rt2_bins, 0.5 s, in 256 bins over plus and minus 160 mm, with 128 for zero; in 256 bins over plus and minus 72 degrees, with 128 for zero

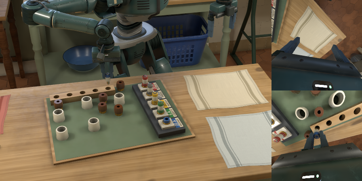R 277 -359 925, 0 0 -100, -54 -84 0, 20. L 475 75 1072, 0 0 -100, 0 100 0, 110. Base. Camera 1545 -1116 1849, -67 48 -56, 59 81 -2

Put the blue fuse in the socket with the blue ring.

0 198 137 143 128 128 128 228 128 128 128 128 128 128 0 128 128 128
